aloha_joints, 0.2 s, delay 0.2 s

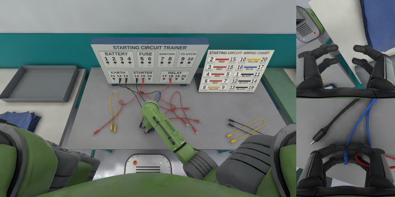R joints -36 -37 67 63 40 -118 131, 329 -18 816, -5 -3 -100, 57 -82 0, 0, tips 18 -4 128, 18 10 128, -18 11 128, -18 -10 128. L joints 72 4 64 43 126 146 -65, 244 644 976, 6 -4 -100, 44 90 -1, 33, tips 19 24 131, 18 -24 131, -18 -24 131, -18 24 131. Torso joints 764. Base. Head 0 60. Camera 98 3 1594, 50 0 -87, 0 -100 0
[1.257, 0.063, 1.117, 0.758, 2.195, 2.550, -1.142, 0.26, 0.019, 0.024, 0.131, 0.018, -0.024, 0.131, -0.018, -0.024, 0.131, -0.018, 0.024, 0.131, -0.620, -0.648, 1.174, 1.091, 0.698, -2.062, 2.285, 0.00, 0.018, -0.004, 0.128, 0.018, 0.010, 0.128, -0.018, 0.011, 0.128, -0.018, -0.010, 0.128, 0.764, 0.000, 0.000, 0.000, 0.001, 1.047]

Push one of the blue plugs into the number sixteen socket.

[1.257, 0.064, 1.116, 0.758, 2.195, 2.550, -1.142, 0.26, 0.019, 0.024, 0.131, 0.018, -0.024, 0.131, -0.018, -0.024, 0.131, -0.018, 0.024, 0.131, -0.618, -0.650, 1.185, 1.086, 0.707, -2.080, 2.294, 0.00, 0.018, 0.010, 0.117, 0.018, -0.013, 0.111, -0.018, -0.013, 0.111, -0.018, 0.013, 0.111, 0.764, 0.000, 0.000, 0.000, 0.001, 1.047]
